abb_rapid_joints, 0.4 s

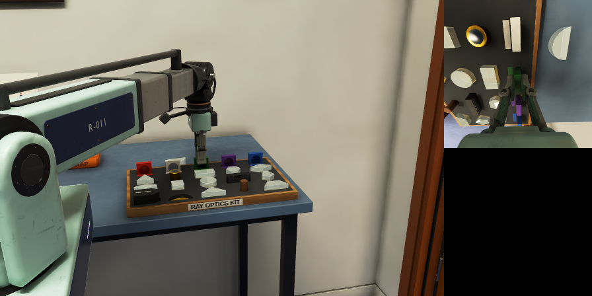R joints -59 88 121 120 0 -88 59, 408 603 52, 0 0 -100, 0 100 0, 11. Torso joints 628. Base. Camera 235 -493 462, 20 92 -33, 98 -21 -2
MoveAbsJ [-59.3,88.4,120.5,120.4,-0.1,-88.2,59.4], vmax, fine, tool0;
g_MoveTo 10.8;
Set_torso [628.4];
Set_base [0.0,0.0,0.0];

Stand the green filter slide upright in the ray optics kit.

MoveAbsJ [-59.3,88.3,120.5,120.4,-0.1,-88.1,59.4], vmax, fine, tool0;
g_MoveTo 22.0;
Set_base [-0.2,0.0,0.0];
